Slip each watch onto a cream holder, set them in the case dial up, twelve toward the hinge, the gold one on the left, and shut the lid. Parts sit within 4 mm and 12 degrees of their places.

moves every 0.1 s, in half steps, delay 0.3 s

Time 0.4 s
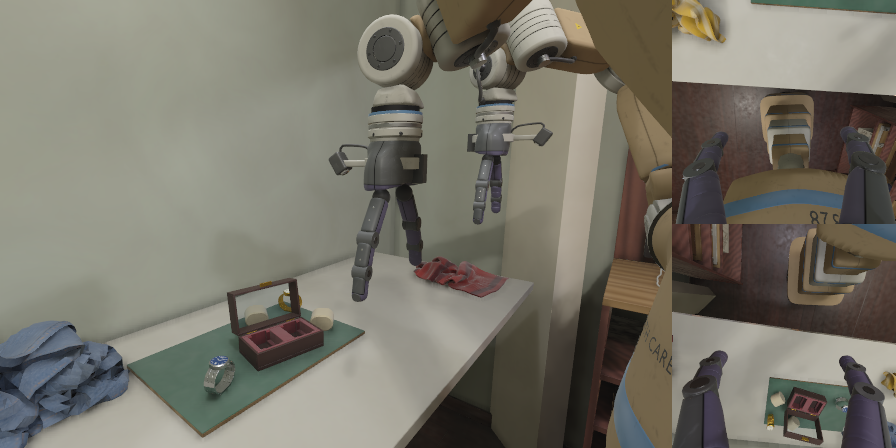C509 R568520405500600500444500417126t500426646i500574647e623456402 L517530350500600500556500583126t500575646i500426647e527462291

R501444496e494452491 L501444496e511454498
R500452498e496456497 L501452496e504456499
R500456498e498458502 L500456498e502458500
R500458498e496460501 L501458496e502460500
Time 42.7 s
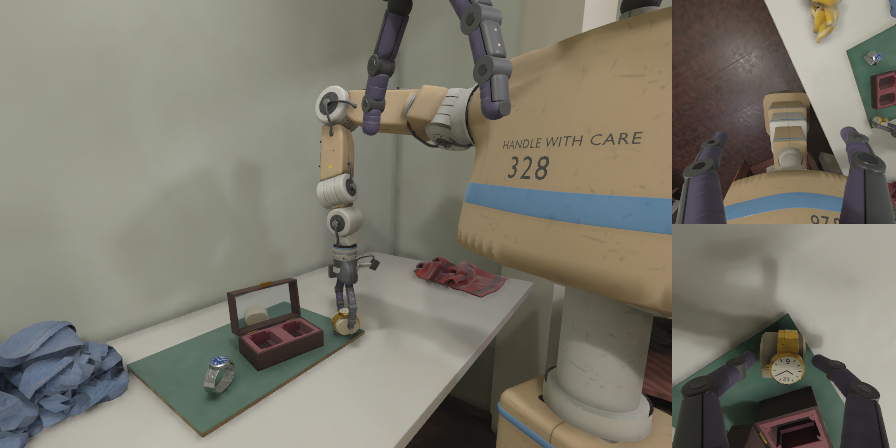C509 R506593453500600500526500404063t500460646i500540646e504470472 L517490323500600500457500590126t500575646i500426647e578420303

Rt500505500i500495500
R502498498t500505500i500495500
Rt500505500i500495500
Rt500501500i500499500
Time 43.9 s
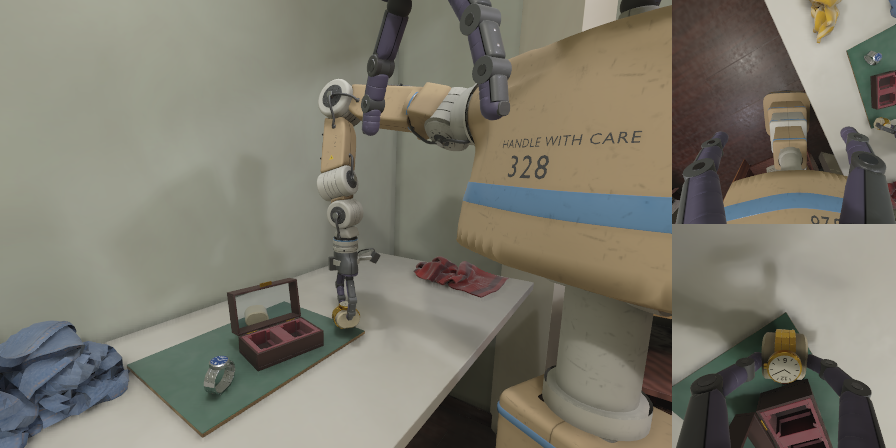C509 R506583452500600500526500403044t500470645i500530646e507460472 L517490323500600500457500590126t500575646i500426647e578420303

R502488500
hold
hold
hold
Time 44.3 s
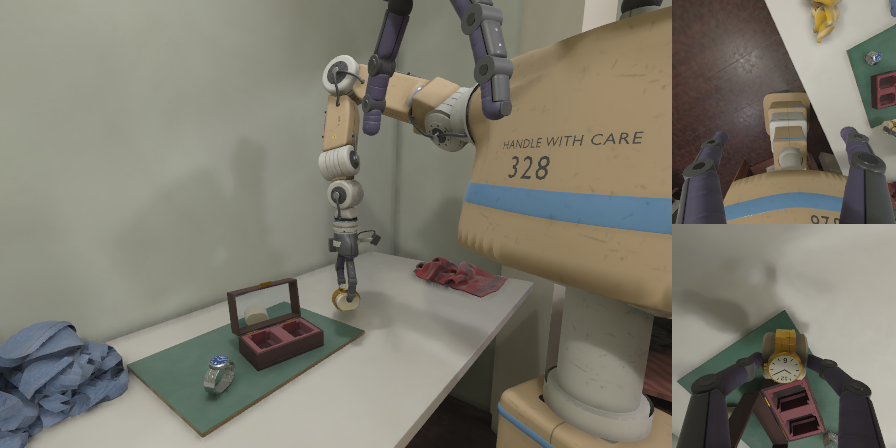C509 R506577452500600500526500403044t500470645i500530646e508453470 L517490323500600500457500590126t500575646i500426647e578420304

hold
Re508508512
Re525522536
Re540534553
Re542540554
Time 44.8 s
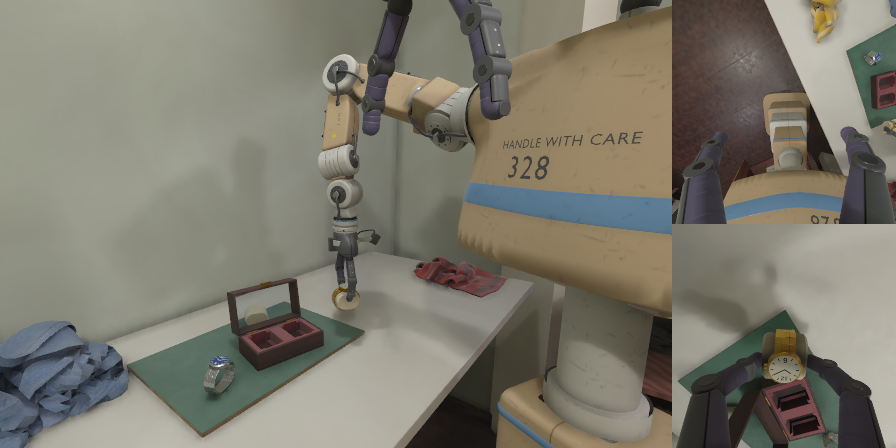C509 R506577453501600500526500403044t500470645i500530646e509454471 L517490323500600500457500590126t500575646i500426647e578420303

Re539544547
Re533544538
Re528544530
Re524540523
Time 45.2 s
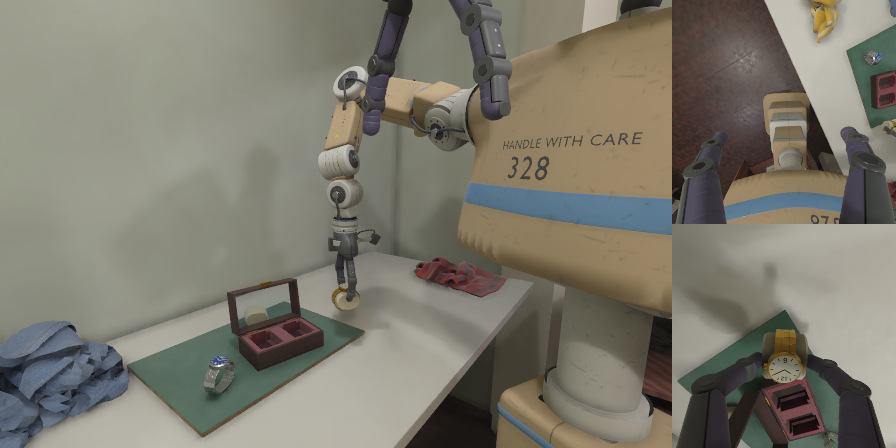C509 R506577453500600500526499403044t500470645i500530646e517461482 L517490324500600500457500590126t500575646i500426647e578420303

Re524540521
Re519534516
Re514528511
Re514524511
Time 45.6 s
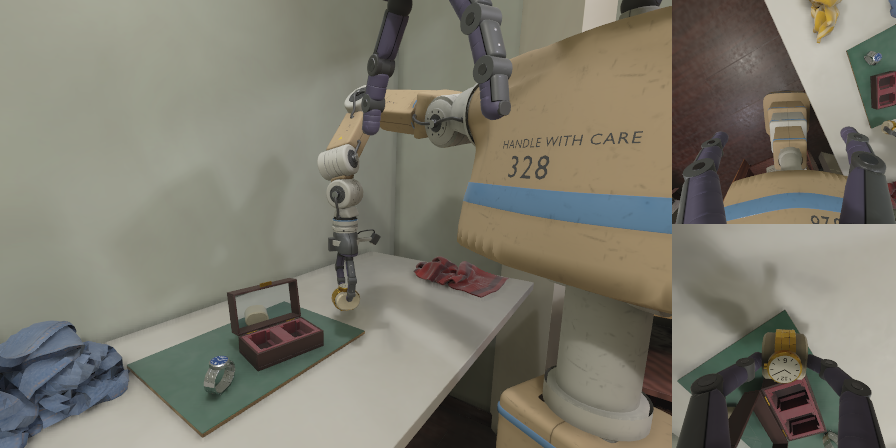C509 R506577453501600500526500403044t500470645i500530646e523469488 L517490323500600500457500590126t500575646i500426647e578420303

hold
Re507514506
hold
hold
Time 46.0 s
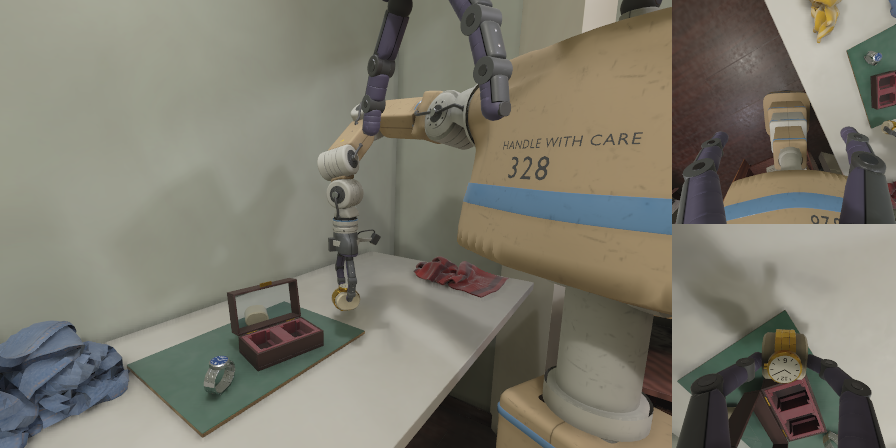C509 R506577453500600500526500403044t500470645i500530646e526474490 L517490323500600500457500590126t500575646i500426647e578420303

hold
hold
R486498489500508500500
R468498479500518500500
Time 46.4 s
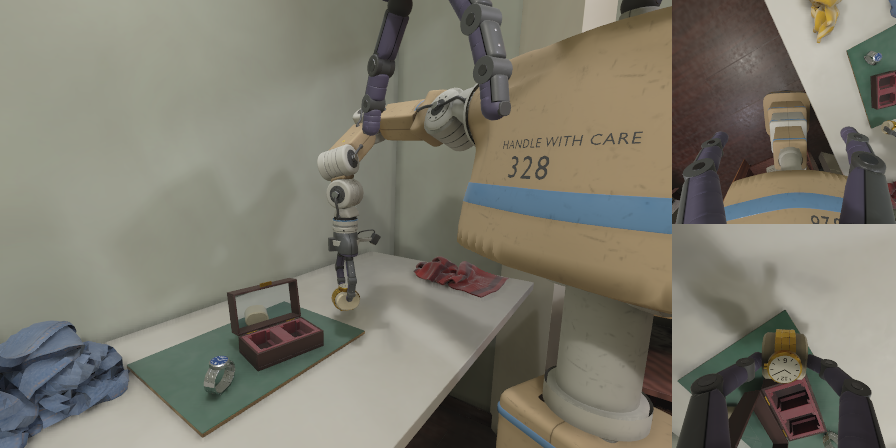C509 R506577453500600500526500403044t500470645i500530646e527475490 L517490323500600500457500590126t500575646i500426647e578420303

R447500469502534500500
R431502459502550500500
R420504453500568500500
R411504447500582502500e438564444
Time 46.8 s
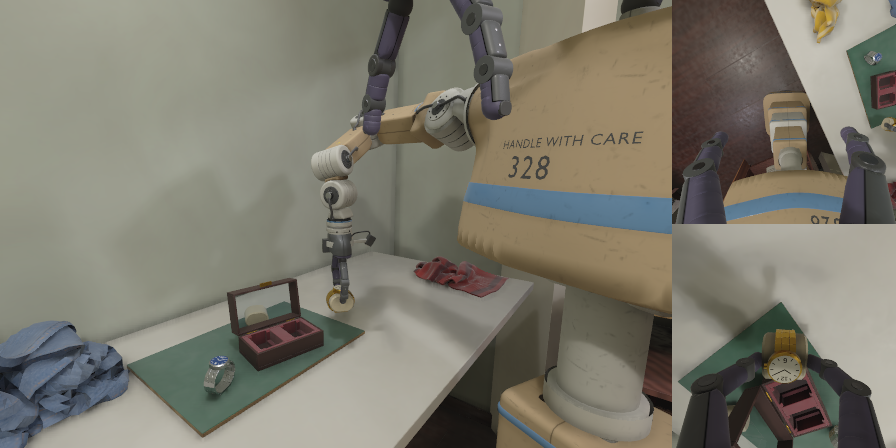C509 R499577449501600500513500401044t500470645i500530646e523482489 L517490323500600500457500590126t500575646i500426647e577420303

R409502446502586502500e430534434
R407500446502584500500e431518430
R416500452502572500500e439508432
R427500456502558502500e448502436
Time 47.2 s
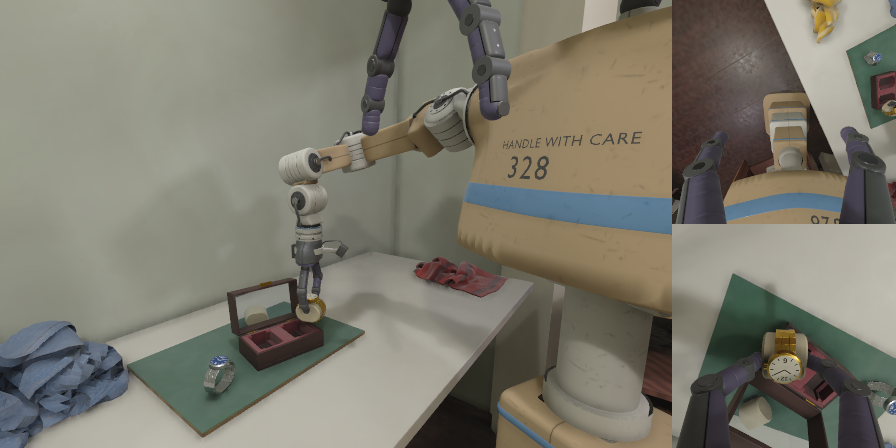C509 R478579437501600500452500413044t500470645i500530646e510496478 L517490323500600500457500590126t500575646i500426647e578420303

R447500469502538502500e465498452
R464500478500522502500e475496464
R484498488500510502500e488496481
hold
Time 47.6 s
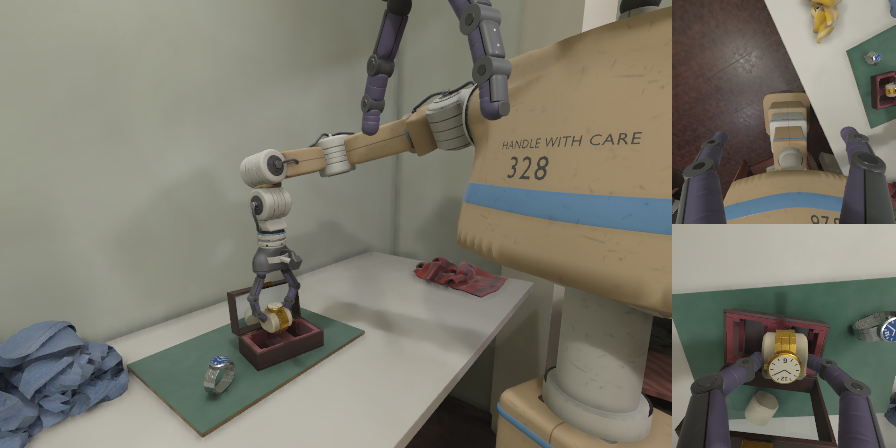C509 R465580429501600500424501435044t500470645i500530646e499496464 L517490323500600500457500590126t500575646i500426647e578420303

hold
hold
R502502500
R502510500
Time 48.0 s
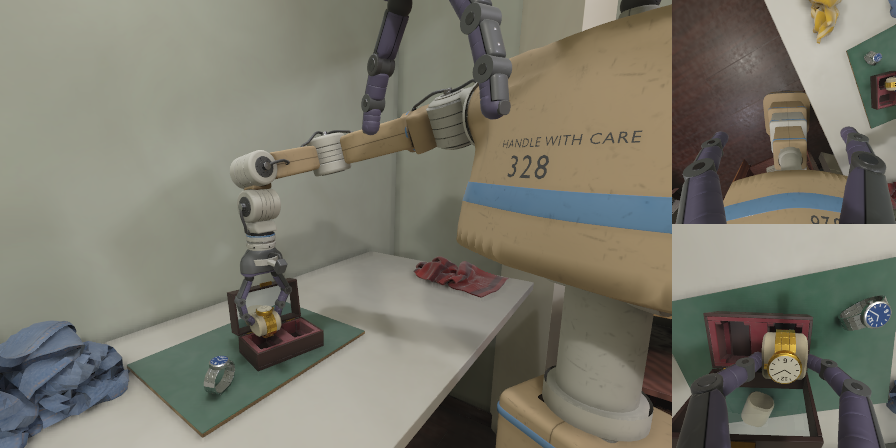C509 R462580428501600500421500439044t500470645i500530646e498496462 L517490323500600500457500590126t500575646i500426647e578420303

R504516501502498502500e497502495
R504520501e497500495
R502518500500500502500
R502516498
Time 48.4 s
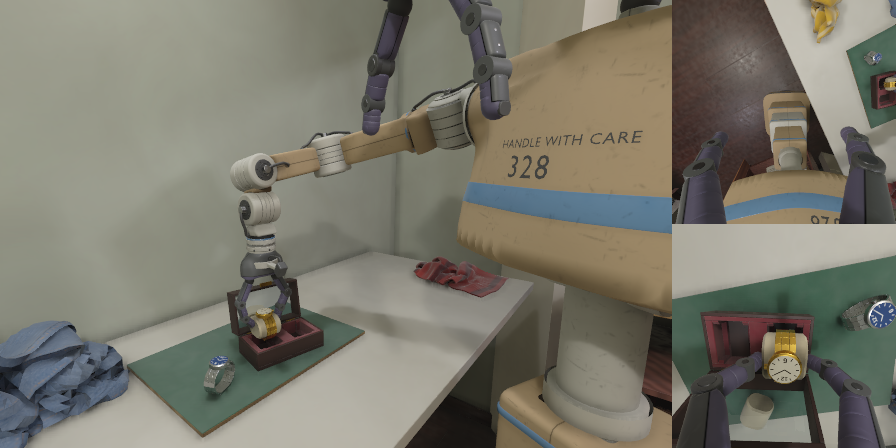C509 R462584428500600500422500438044t500470645i500530646e498496462 L517490323500600500457500590126t500575646i500426647e578420303

R504514499
R504514499
R502512498
R502510498
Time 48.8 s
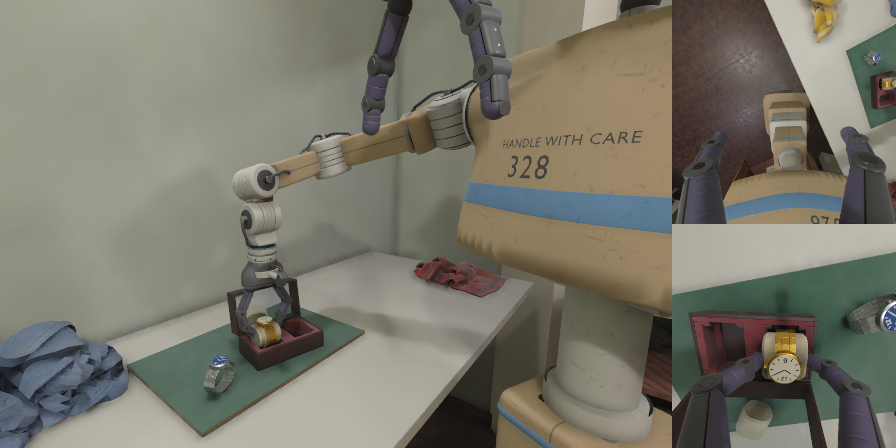C509 R462588428500600500421500438044t500470645i500530646e498498461 L517490323500600500457500590126t500575646i500426647e578420303

R504504501
hold
R502496498
R502496498
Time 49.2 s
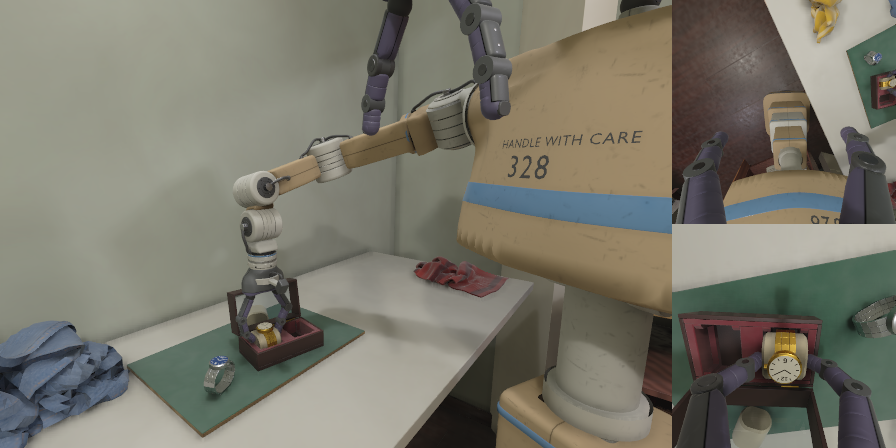C509 R462591428500600500421500438044t500470645i500530646e498499460 L517490323500600500457500590126t500575646i500426647e578420303

Rt500517495i500475492
R502498498t500506499i500491498
Rt500499500i500501500
Rt500497500i500503500
R504494499t500495500i500505500
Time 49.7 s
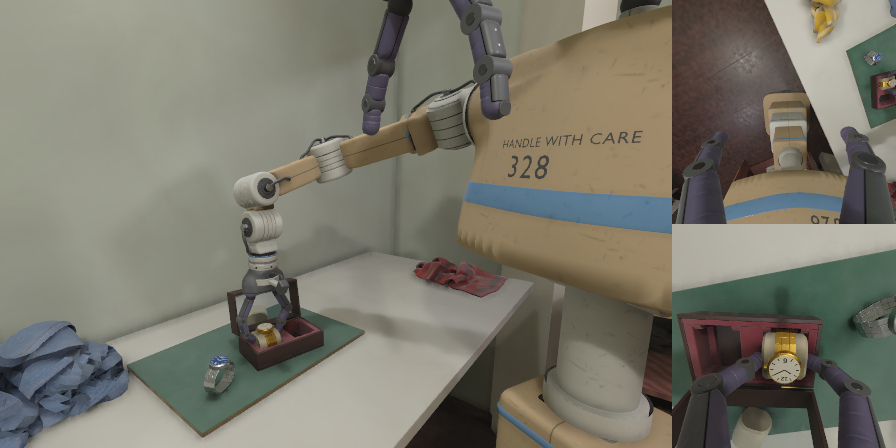C509 R462591428499600500421500438045t500469646i500531646e498499461 L517490323500600500457500590126t500575646i500426647e578420303

R504482499t500488500i500512500
R502464500t500490500
R502444500500494500500t500494500i500506500e496470507
R502430502500484500500e494452509
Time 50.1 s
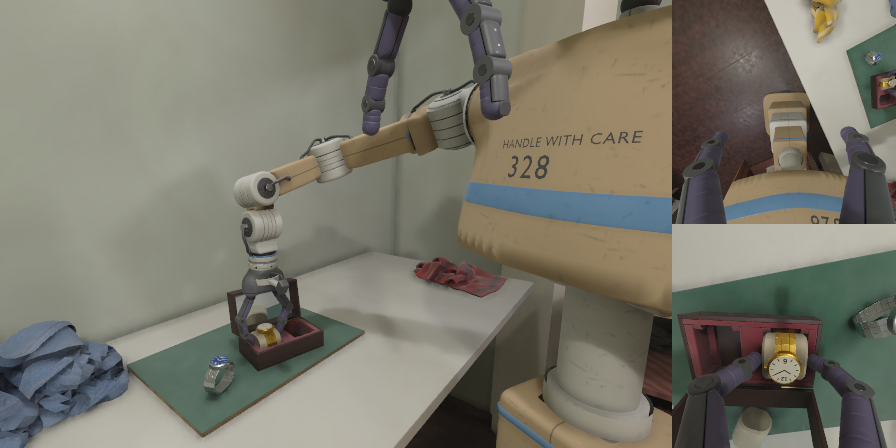C509 R462590428499600500421500438057t500463646i500537646e498499461 L517490323500600500457500590126t500575646i500426647e578420303

R501428506500458498500e494440507
R500434508500432498500e493438503
R500444508500418500500e497440504
R498452510500416500500e498442500
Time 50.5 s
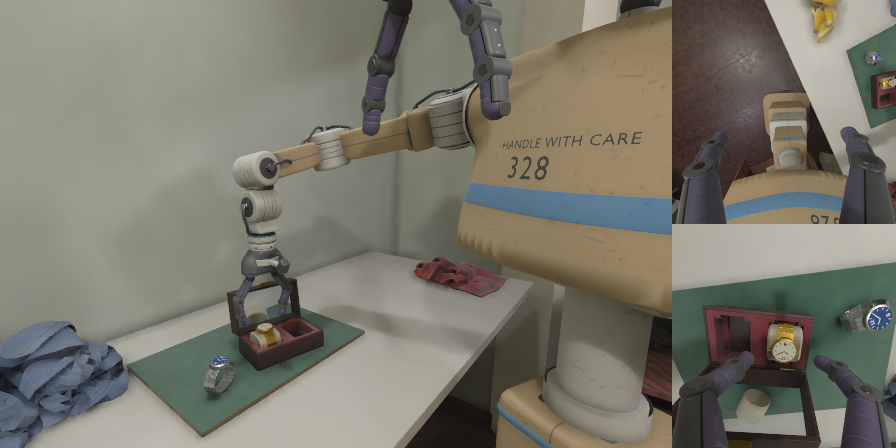C509 R462577429499600500432499427069t500457646i500543646e497489463 L517490323500600500457500590126t500575646i500426647e578420303

R497458514502418500500e500454500
R497460514502416500500e502470502
R498464518502414498500e503482505
R495470523500416500500e505484505
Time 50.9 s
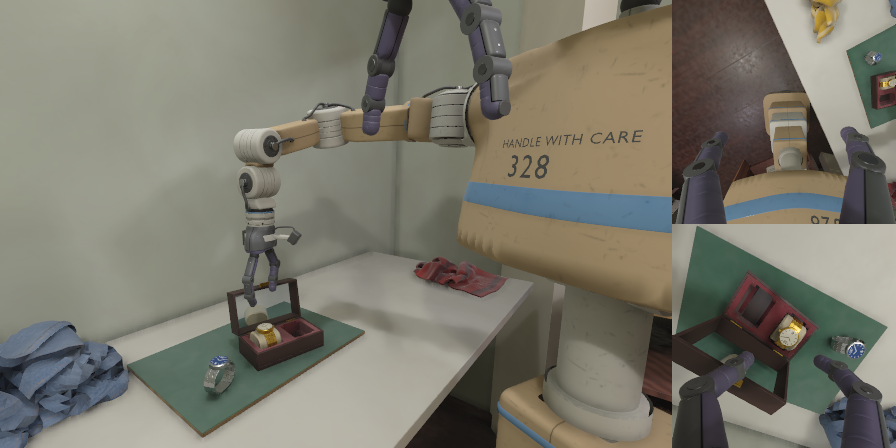C509 R460567431499600499485499401069t500457646i500543646e498477465 L517490323500600500457500590126t500575646i500426647e578420303

R492476527500416500500
R492480529502416500500
R491484531502416500500
R491486533500414500500
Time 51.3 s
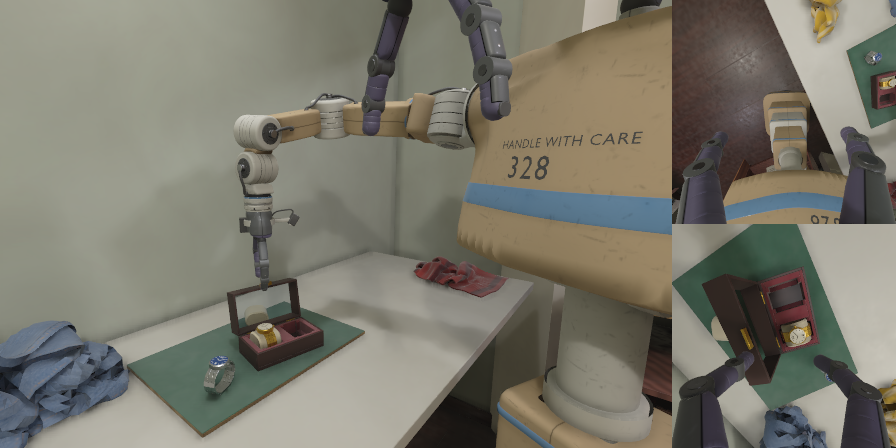C509 R459561436500600499546499411069t500457646i500543646e499474467 L517490323500600500457500590126t500575646i500426647e578420303

R491488535500416500500
R490492539502416500500
R489496541502416502500e500490498
R487502544500416502500e500498500
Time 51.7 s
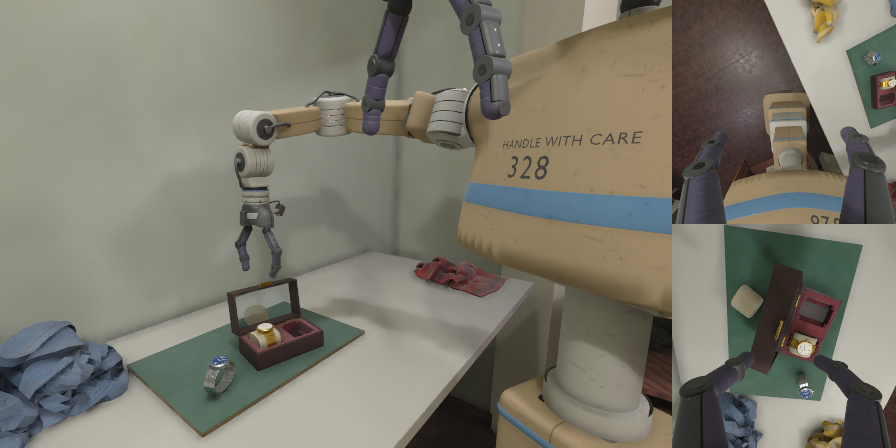C509 R456559443501600499589499455069t500457646i500543646e500472468 L517490323500600500457500590126t500575646i500426647e578420303

R485512552500422500500e496508497
R483530560502434500500e491516492
R481554559502460502500e487530485
R483574552e484548480
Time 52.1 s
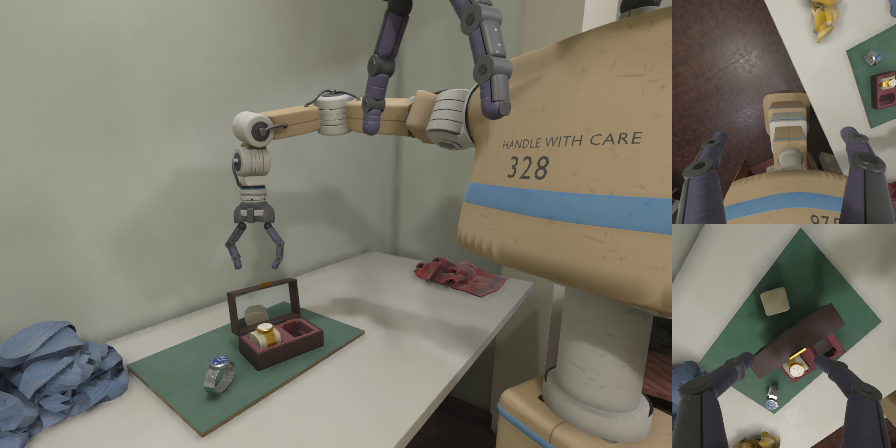C509 R452561455501600499598499519069t500457646i500543646e501472469 L517490323500600500457500590126t500575646i500426647e578420303

R490588539e480562477
R495586525
R499570516
R500546508
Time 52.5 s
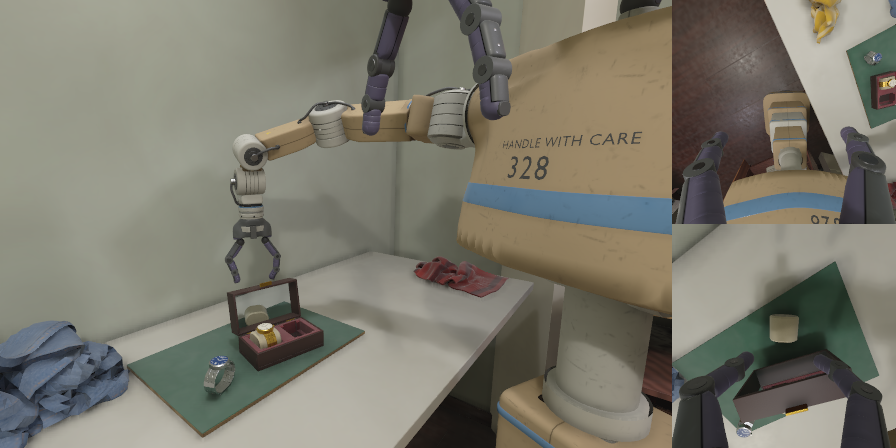C509 R448575464501600500595499530069t500457646i500543646e498481465 L517490323500600500457500590126t500575646i500426647e578420303

R504522503
hold
hold
R502496498500500500500
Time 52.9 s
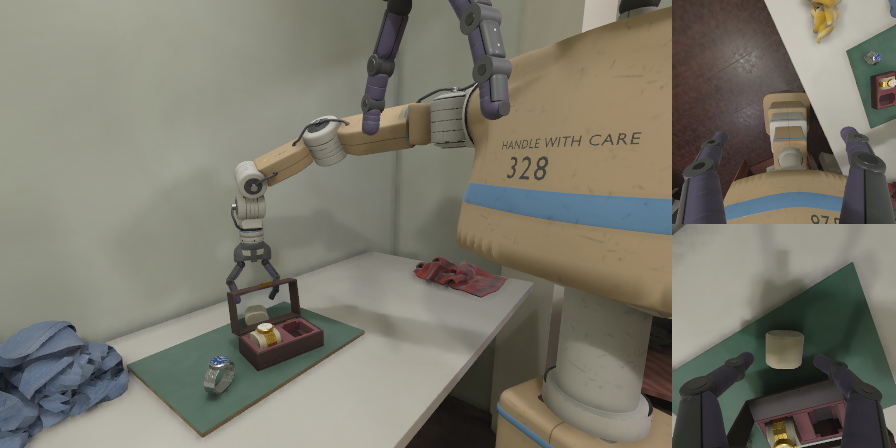C509 R448587467500600500595500530069t500457646i500543646e496488461 L517490323500600500457500590126t500575646i500426647e578420303

hold
hold
R508508491t500501500i500498500
R511522486t500505500i500492500
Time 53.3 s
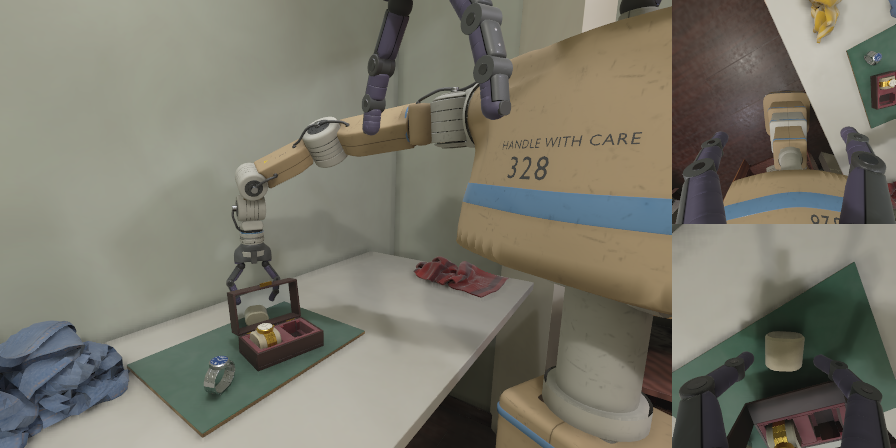C509 R447587467500600500595500530069t500457646i500543646e496489461 L517490323500600500457500590126t500575646i500426647e578420303

R512532480t500501500i500499500
R511534478t500507500i500491500
R510530480t500500501i500502500
R507520485t500499500
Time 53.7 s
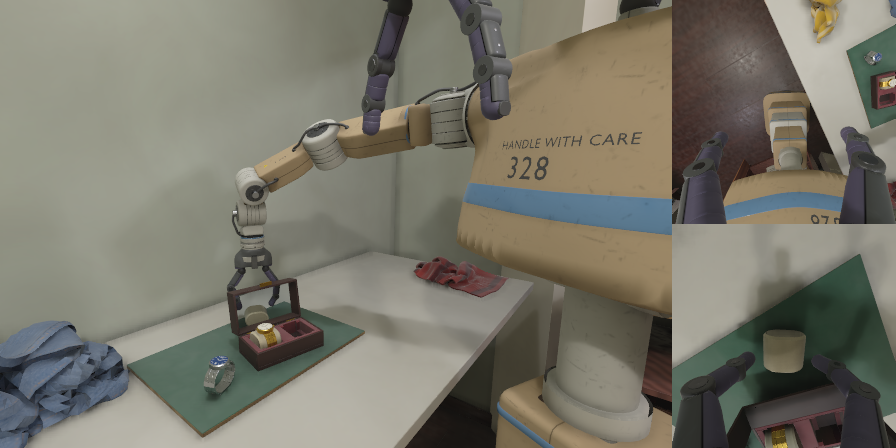C509 R448592465500600500595500530062t500460646i500538646e496491460 L517490323500600500457500590126t500575646i500426647e578420303

R506508491
hold
hold
hold
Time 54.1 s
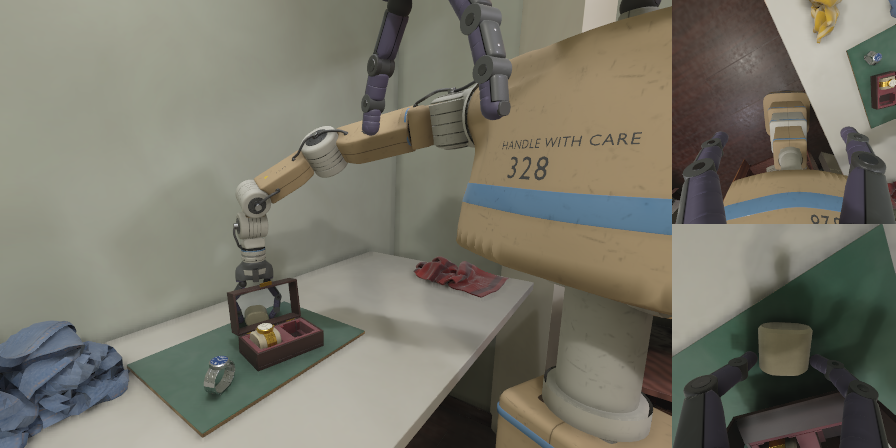C509 R449597462500600500595500530063t500460646i500540646e495494459 L517490323500600500457500590126t500575646i500426647e578420303

R504496501t500505500i500495500
R504498501
R504498499t500505500
Rt500505500i500495500
Rt500501500i500499500
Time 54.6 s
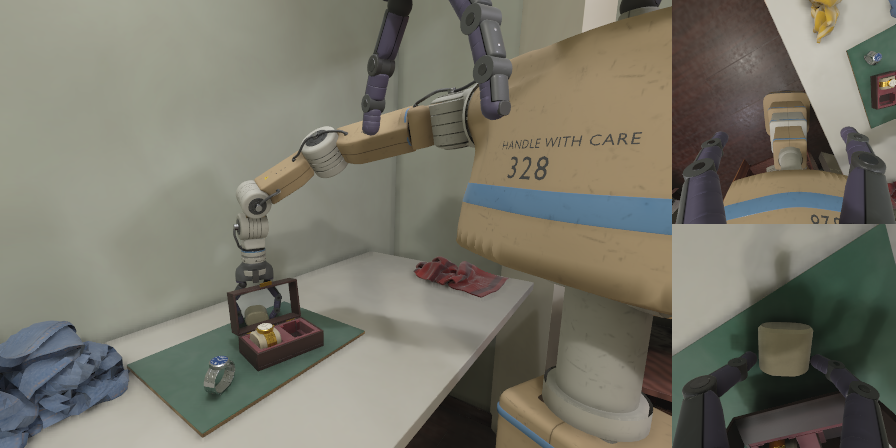C509 R449597462500600500595500530056t500463646i500536646e495495458 L517490323500600500457500590126t500575646i500426647e578420303

Rt500505499i500491499
R504492499t500512497i500481496
R501478506t500517496i500474494
R499460512500498500500
R500434508500490500500t500518496i500474493
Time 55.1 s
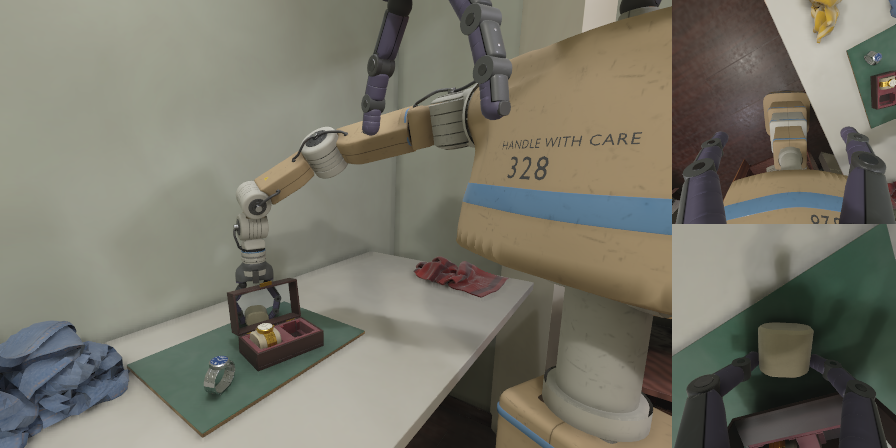C509 R449597462500600500595500530052t500466646i500534646e495494459 L517490323500600500457500590126t500575646i500426647e578420303

R502412500500480500500
R506402489502468500500
R509396477502458500500
R509398465500450500500
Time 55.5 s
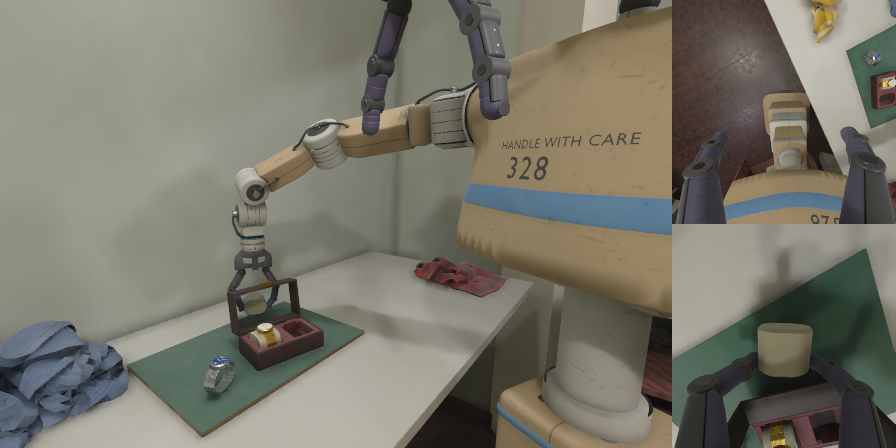C509 R448585464500600500593500537051t500466646i500534646e497487463 L517490323500600500457500590126t500575646i500426647e578420303

R512408453500446500500
R516428432502442498500
R522454413502442498500
R523482401500444500500
